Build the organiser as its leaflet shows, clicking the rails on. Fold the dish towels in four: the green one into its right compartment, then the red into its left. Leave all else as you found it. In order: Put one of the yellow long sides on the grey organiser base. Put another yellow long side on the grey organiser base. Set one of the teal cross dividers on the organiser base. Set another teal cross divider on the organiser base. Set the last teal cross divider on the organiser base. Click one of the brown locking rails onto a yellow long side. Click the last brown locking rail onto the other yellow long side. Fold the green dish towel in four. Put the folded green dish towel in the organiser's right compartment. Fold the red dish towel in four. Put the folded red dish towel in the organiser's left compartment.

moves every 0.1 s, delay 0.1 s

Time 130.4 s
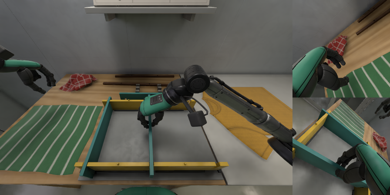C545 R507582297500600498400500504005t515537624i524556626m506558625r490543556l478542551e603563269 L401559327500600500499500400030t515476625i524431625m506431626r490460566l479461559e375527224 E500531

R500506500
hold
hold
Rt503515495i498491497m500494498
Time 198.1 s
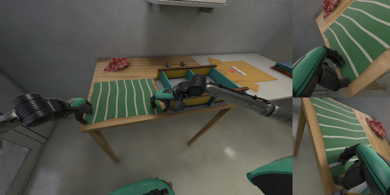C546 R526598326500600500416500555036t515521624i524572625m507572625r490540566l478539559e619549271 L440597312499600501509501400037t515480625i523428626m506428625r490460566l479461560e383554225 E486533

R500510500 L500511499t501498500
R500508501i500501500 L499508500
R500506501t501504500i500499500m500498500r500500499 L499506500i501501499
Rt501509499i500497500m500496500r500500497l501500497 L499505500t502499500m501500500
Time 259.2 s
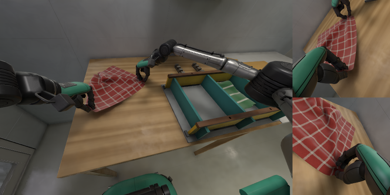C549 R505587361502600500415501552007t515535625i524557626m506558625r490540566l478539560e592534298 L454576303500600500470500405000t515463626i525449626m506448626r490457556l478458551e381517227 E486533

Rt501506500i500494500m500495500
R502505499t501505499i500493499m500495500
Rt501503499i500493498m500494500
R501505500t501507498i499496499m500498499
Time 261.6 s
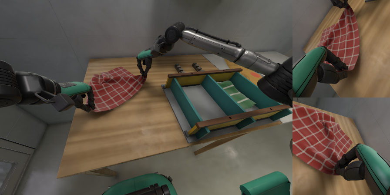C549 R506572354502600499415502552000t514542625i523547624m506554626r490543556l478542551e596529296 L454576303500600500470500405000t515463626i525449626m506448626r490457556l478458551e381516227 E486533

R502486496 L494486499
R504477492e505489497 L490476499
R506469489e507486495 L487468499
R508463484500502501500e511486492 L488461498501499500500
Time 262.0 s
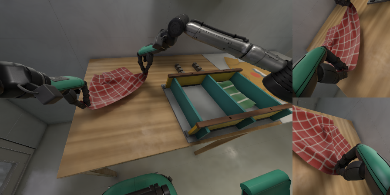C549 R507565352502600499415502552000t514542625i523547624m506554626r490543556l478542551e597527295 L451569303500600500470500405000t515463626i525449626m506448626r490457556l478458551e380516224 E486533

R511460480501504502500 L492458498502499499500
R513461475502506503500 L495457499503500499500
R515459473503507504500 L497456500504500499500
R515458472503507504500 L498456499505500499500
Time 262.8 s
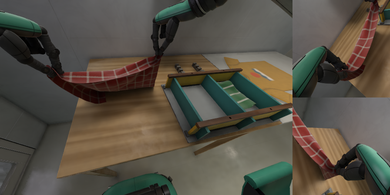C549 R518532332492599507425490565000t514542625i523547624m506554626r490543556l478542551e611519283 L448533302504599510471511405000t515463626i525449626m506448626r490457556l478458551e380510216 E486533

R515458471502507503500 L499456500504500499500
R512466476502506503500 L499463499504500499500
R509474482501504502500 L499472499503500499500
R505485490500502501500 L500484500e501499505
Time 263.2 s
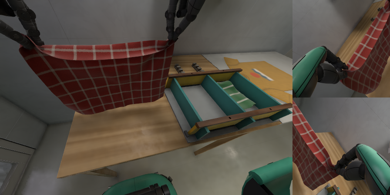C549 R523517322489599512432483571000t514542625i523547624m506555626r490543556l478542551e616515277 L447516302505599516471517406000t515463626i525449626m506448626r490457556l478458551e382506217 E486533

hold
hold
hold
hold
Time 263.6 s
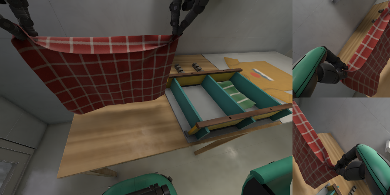C549 R524514320488599512433483572000t514542625i523547624m506555626r490543556l478542551e616514276 L447514302505599516471517406000t515463626i525449626m506448626r490457556l478458551e382506218 E486533

hold
hold
hold
hold
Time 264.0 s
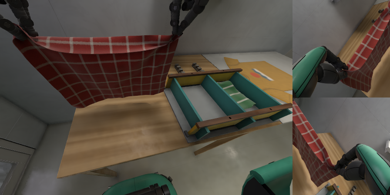C549 R524514320488599512433483572000t514542625i523547624m506555626r490543556l478542551e616514276 L447514302505599516471517406000t515463626i525449626m506448626r490457556l478458551e382506218 E486533

hold
hold
hold
hold
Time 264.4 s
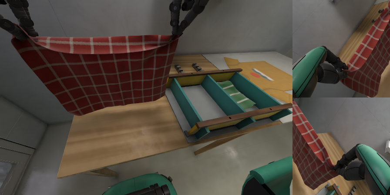C549 R524514320488599512433483572000t514542625i523547624m506555626r490543556l478542551e616514276 L447514302505599516471517406000t515463626i525449626m506448626r490457556l478458551e382506218 E486533

hold
hold
hold
hold
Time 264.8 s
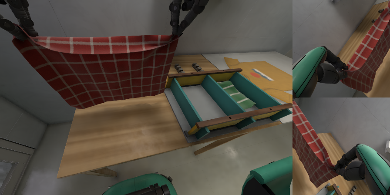C549 R524514320488599512432483572000t514542625i523547624m506555626r490543556l478542551e616514276 L447514302505599516471517406000t515463626i525449626m506448626r490457556l478458551e382506218 E486533

hold
hold
hold
hold
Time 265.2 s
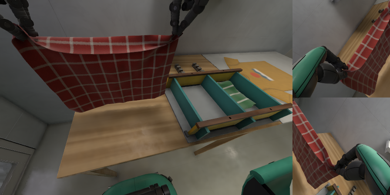C549 R524514320488599512433483572000t514542625i523547624m506555626r490543556l478542551e616514276 L447514302505599516471517406000t515463626i525449626m506448626r490457556l478458551e382506218 E486533

hold
hold
hold
hold
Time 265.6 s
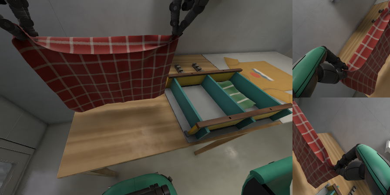C549 R524514320488599512433483572000t514542625i523547624m506555626r490543556l478542551e616514276 L447514302505599516471517406000t515463626i525449626m506448626r490457556l478458551e382506218 E486533

hold
hold
hold
hold
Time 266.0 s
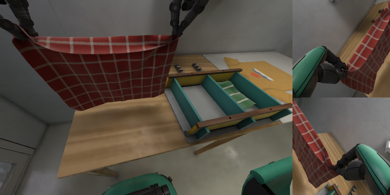C549 R524514320488599512433483572000t514542625i523547624m506555626r490543556l478542551e616514276 L447514302505599516471517406000t515463626i525449626m506448626r490457556l478458551e382506218 E486533

hold
hold
hold
hold
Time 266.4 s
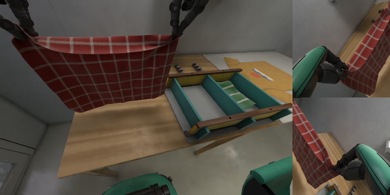C549 R524514320488599512433483572000t514542625i523547624m506555626r490543556l478542551e616514276 L447514302505599516471517406000t515463626i525449626m506448626r490457556l478458551e382506218 E486533

hold
hold
hold
hold
hold
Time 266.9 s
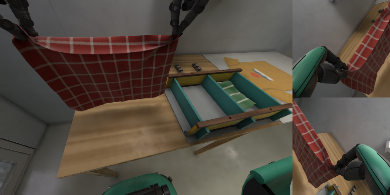C549 R524514320488599512433483572000t514542625i523547624m506555626r490543556l478542551e616514276 L447514302505599516471517406000t515463626i525449626m506448626r490457556l478458551e382506218 E486533

B498500500
B488500500
B473499500
B458498500
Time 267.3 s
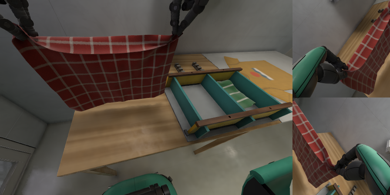C549 R524514320488599511433484572000t514542625i523547624m506555626r490543556l478542551e616513275 L447514302506599516471516406000t515463626i525449626m506448626r490457556l478458551e382505218 E486533

B448498499
R502497495 B442498499
B442498500
B447498500
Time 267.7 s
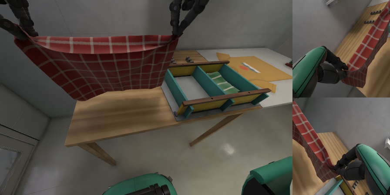C549 R524514320488599512432483572000t514542625i523547624m506555626r490543556l478542551e615514279 L447514302505598516471517406000t515463626i525449626m506448626r490457556l478458551e381506221 E486533

B456499499
B469499500
B485499500
hold
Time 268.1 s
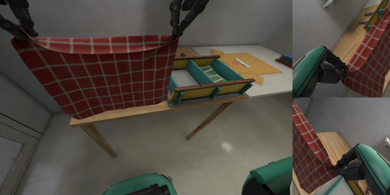C549 R524514320488598513433483572000t514542625i523547624m506555626r490543556l478542551e615514278 L447514303505598517471518406000t515463626i525449626m506448626r490457556l478458551e381506220 E486533

hold
hold
hold
hold
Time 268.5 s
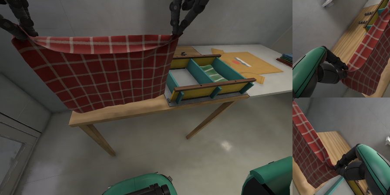C549 R524514320488599512433483572000t514542625i523547624m506555626r490543556l478542551e616514275 L447514302505599516471517406000t515463626i525449626m506448626r490457556l478458551e382506218 E486533

hold
hold
hold
hold
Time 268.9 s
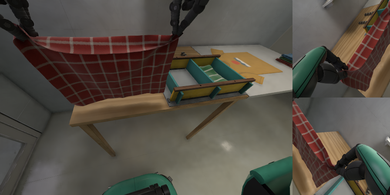C549 R524514320488599512433483572000t514542625i523547624m506555626r490543556l478542551e616514276 L447514302505599516471517406000t515463626i525449626m506448626r490457556l478458551e382506218 E486533

hold
R499505503 L499505503
R498512508 L498512507
R497520513 L497520512
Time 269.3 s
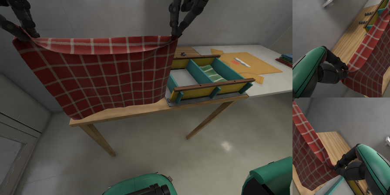C549 R523515321488599512432483572000t514542625i523547624m506555626r490543556l478542551e616514276 L447515303505599516471517406000t515463626i525449626m506448626r490457556l478458551e382506218 E486533

R496525516 L497524516
R496526519 L496526519
R495524522 L495525522
R493524527499500499500 L493524527499500500500
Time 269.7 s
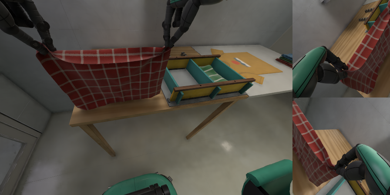C549 R522525328488599512432483572000t514542625i523547624m506555626r490543556l478542551e616517277 L445525310505599516471517406000t515463626i525449626m506448626r490457556l478458551e381509220 E486533

R492525532498500498500 L492525532498500501500e504499517
R491524536498500498500 L492524536497500501500
R491522538499500498500e484502517 L492523538497500501500
R491521538499500498500e483501517 L492522538498500501500
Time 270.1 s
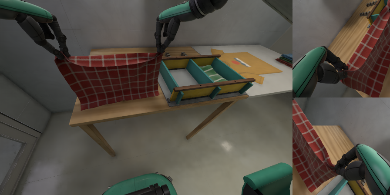C549 R519535341491599509432487572000t514542625i523547624m506555626r490543556l478542551e612520282 L442535324504599512471513405000t515463626i525449626m506448626r490457556l478458551e383509227 E486533

R491521537499501498500e482503517 L491521537498500501500
R491522537498501498500e479504518 L491522537498499501500
R490520538498500498500e477503518 L492520538498499501500
R491521538499500498500 L492521538498500501500
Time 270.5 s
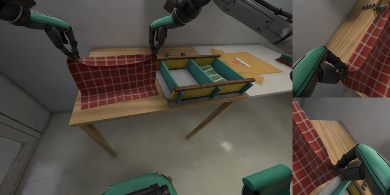C549 R515545357494600505432492573000t514542625i523547624m506555626r490543556l478542551e604521290 L438545340503600508471508405000t515463626i525449626m506448626r490457556l478458551e387510239 E486533

R491522537499500498500 L491522538498500501500
R490521538499500498500 L491521538498500501500
R490521538499500498500 L492521537498500502500e521505528
R491521537499501499500 L492521537498500502500
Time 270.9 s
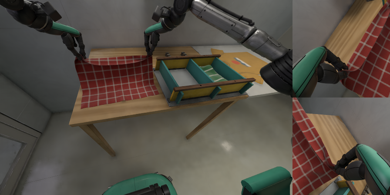C549 R511554372498600503431496573000t514542625i523547624m506555626r490543556l478542551e592523297 L435554355502600503470504405000t515463626i525449626m506448626r490457556l478458551e394512251 E486533

R491520536499501499500 L492519537
R492516530499500498500 L494517531499499500500
R494511522 L495512522499499501500
R497505511 L498505511
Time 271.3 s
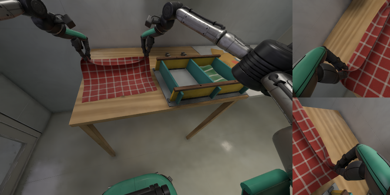C549 R508562386500600500431500573000t514542625i523547624m506555626r490543556l478542551e578525303 L432562369501600500471500404000t515463626i525449626m506448626r490457556l478458551e404516263 E486533

L500500503
hold
hold
hold
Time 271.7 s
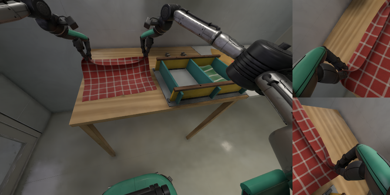C549 R508563388500600501432500573000t514542625i524548625m506554626r490543556l478542551e575526304 L431563371500600500471500404000t515463626i525449626m506448626r490457556l478458551e407518266 E486533

hold
hold
R502499493 L501499490
R504500484e519497495 L503500479
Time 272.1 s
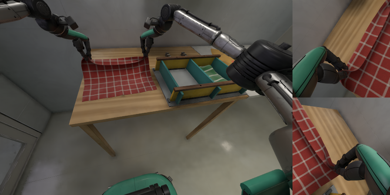C549 R508563388500600501432500573000t514542625i524548625m506554626r490543556l478542551e575526304 L431563370500600500471500404000t515463626i525449626m506448626r490457556l478458551e407518265 E486533

R506501473 L504501466
R507502465 L506503458e471492469
R509506461499500500500 L508507454e473493468
R510511460499499500500 L510511454499499499500e476496468
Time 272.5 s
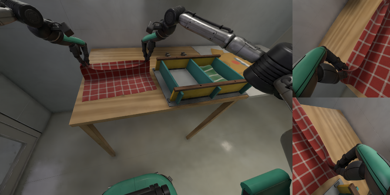C549 R510564376500600501432499573000t514542625i523547624m506555626r490543556l478542551e585526301 L433564356499600501471501404000t515463626i525449626m506448626r490457556l478458551e397516256 E486533

R511516459499498500500 L510516455499498499500
R512519459499497500500 L511519457499497499500
R512521460499497500500 L511521459499497500500
R511522463499497500500 L511521462499498500500
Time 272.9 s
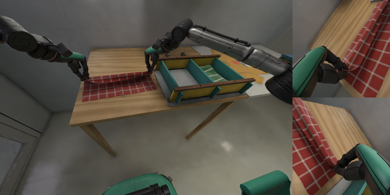C549 R515571359500600501430499571000t514542625i523547624m506555626r490543556l478542551e599528294 L438571338500600501474501403000t515463626i525449626m506448626r490457556l478458551e388516243 E486533

R507524476 L506523476499499500500
R502523491 L502523491
R499519500e499502501 L500520500e501503503
R499514502 L499514502
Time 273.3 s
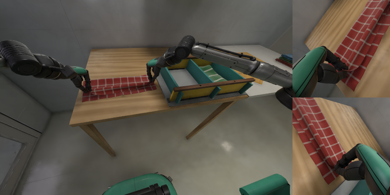C549 R517580351500600500428500570000t514542625i523547624m506555626r490543556l478542551e606532289 L440581330500600500476500403000t515463626i525449626m506448626r490457556l478458551e385519238 E486533

R500506501t501505498i500502501m500498498r500499502l500499501 L499506501t500489496i498502499m500501498r500501502l500501501
R500502500t501492499i501512501m501508499r500499504l501499503 Lt500503498i500488501m500490499r500501503l501502505
Rt501483500i501519501m501514500r500496507l501498507 Lt500512499i499483500m500484500r500502508l500501505
Rt501482500i500519500m501513500r500498507l500499505 Lt500515499i500482499m500484500r500502507l501502507
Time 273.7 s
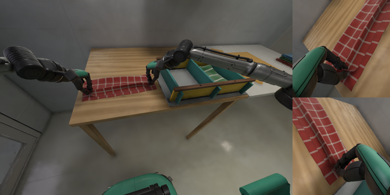C549 R517583352500600500428500570002t515539624i524554626m506559625r490542559l479540553e605532289 L440583330500600500476500403004t515462624i525444627m506443625r490458559l478460554e385519239 E486533

Rr500499505 Lt500511500i499490499m500491500
Rt500496500i499504500r500501503l500500502 Lt500504500r500501503
Rr500500502 L500499500
Rl500500502
hold
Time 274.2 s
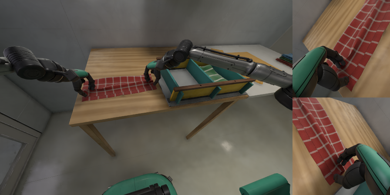C549 R517583352500600500428500570030t515524624i523569626m507570625r490540566l478539558e605532289 L440583330500600500476500403030t515476624i524430626m506431625r490460566l479461559e385519239 E486533

Rl501500501
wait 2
R500491500 L500491500
R500482500 L500482500
R501470499 L500470500
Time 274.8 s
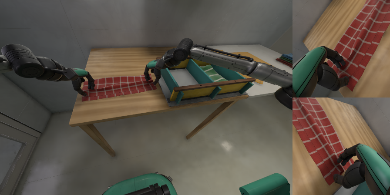C549 R517581352500600500428500570030t515524624i523569626m507570625r490540566l479539560e605531289 L440581330500600500476500403030t515476624i524430626m506431625r490460566l479461559e385519239 E486533

R500464499t500499500i500501500 L499464500
R494465499500497500500 L492460504500501500500
R487472499499492500500t500497500i500503500m500503500 L483463508500502500500e500490496
R482483499499487500500 L470470514500504500500e500491496
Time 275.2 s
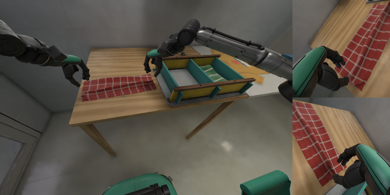C549 R515567352500600500426500567031t515524624i523570626m507570625r490540566l479539560e605528290 L438566331500600500475500403030t515476624i524430626m506431625r490460566l479461559e385516237 E486533

R478492499500483500500 L460477519500506500500e500497498
R476498499500482500500t500497500i500502500m499502500 L455480521500506500500
R475500498500481500500 L455481521500506500500
R474500498500481500500t500496500i500503500m500503500 L463484517500505500500
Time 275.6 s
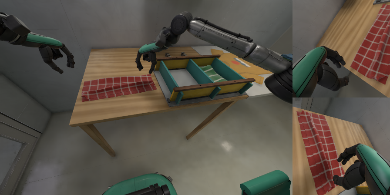C549 R506564351500600500412500548038t515520624i523573626m506573625r490540566l479539560e598527294 L421557339500600500468500405030t515476624i524430626m506431625r490460566l479461559e385514237 E486533

R474500498500481500500t500498500 L474488512500504500500
R474500498500481500500t500496500i500504500m500504500e475500512 L487494506
R475500499500481500500t500498500i500502500m500502500 L495497502
R475500499501482500500t500496500i500504500m500504500
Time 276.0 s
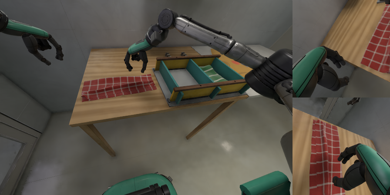C549 R495565351500600499402500522045t515517624i523577626m506577625r490540566l479539560e588528300 L412553343501600500463500407030t515476624i524430626m506431625r490460566l479461559e386515240 E486533

R474500498501482500500t500498500i500502500m500502500
R475500498500481500500t500496500i500504500m500504500
R476500499500481500500t500498500i500502500m500502500
R478502499500481500500t500496500i500504500m500504500
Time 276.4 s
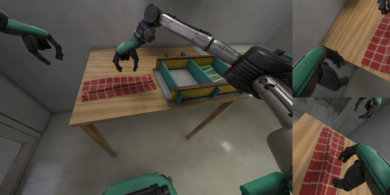C549 R485565350500600500400500495052t515513624i524580626m506581625r490540566l479539560e575529304 L412552343500600500463500407030t515476624i524430626m506431625r490460566l479461559e387515240 E486533

R481506499500482500500t500498500i500502500m500502500
R483514499500487500500t500497500i500503500m500503500
R485522499500493500500
R491524499m500501500e492508500
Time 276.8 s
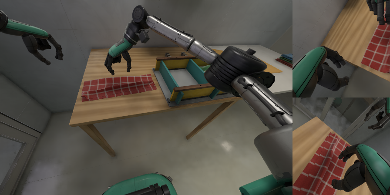C549 R477569350500600500404500473059t515510624i524584626m506584625r490540566l479539560e562531306 L412552343500600500463500407030t515476624i524430626m506431625r490460566l479461559e387514240 E486533

R497521499e499506500
R500511500
R501504500
hold
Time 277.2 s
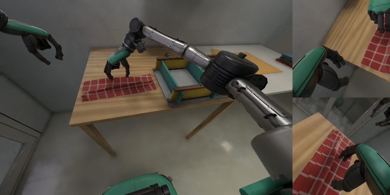C549 R475576350500600500404500472060t515509624i524584626m506584625r490540566l479539560e560534306 L412552343500600500463500407030t515476624i524430626m506431625r490460566l479461559e386514240 E486533

hold
R500501500
R500508502
R499517503500501500500
R499522503
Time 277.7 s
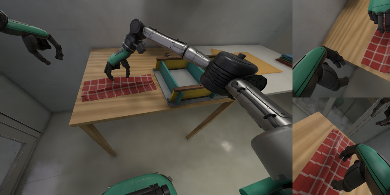C549 R475577350500600500404500472060t515509624i524584626m506584625r490540566l479539560e560535306 L412552343500600500463500407030t515476624i524430626m506431625r490460566l479461559e386515240 E486533

R499522502501501501500
R500518501
R501513501
R500508500
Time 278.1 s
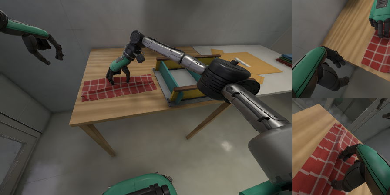C549 R475586351500600500404500473060t515509624i524584626m506584625r490540566l479539560e559539305 L412552343500600500463500407030t515476624i524430626m506431625r490460566l479461559e387515240 E486533

R500506500
hold
Ri500500499
hold
